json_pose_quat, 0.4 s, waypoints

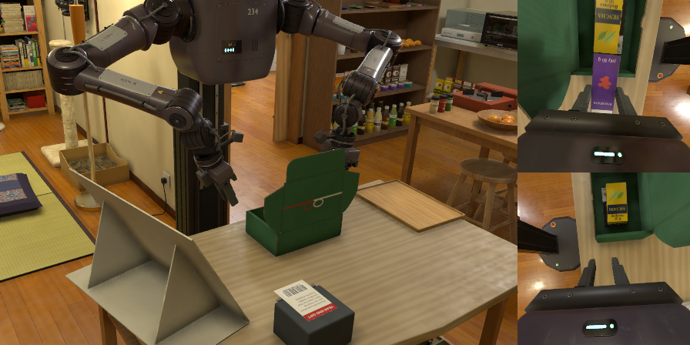R 379 -183 891, 1 43 -90, 100 -2 0, 30. L 437 121 879, -1 -14 -99, -100 5 0, 45. Base. Camera 1417 -823 1494, -75 53 -40, 56 83 3
{"right": {"position": [0.379, -0.183, 0.891], "rotation": [0.152, -0.695, -0.685, -0.157], "gripper": 0.030}, "left": {"position": [0.437, 0.121, 0.879], "rotation": [0.051, 0.686, -0.724, 0.049], "gripper": 0.045}, "base": [0.000, 0.000, 0.000]}

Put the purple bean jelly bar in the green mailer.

{"right": {"position": [0.379, -0.184, 0.891]}, "left": {"position": [0.433, 0.024, 0.868], "rotation": [0.052, 0.686, -0.724, 0.050], "gripper": 0.041}}
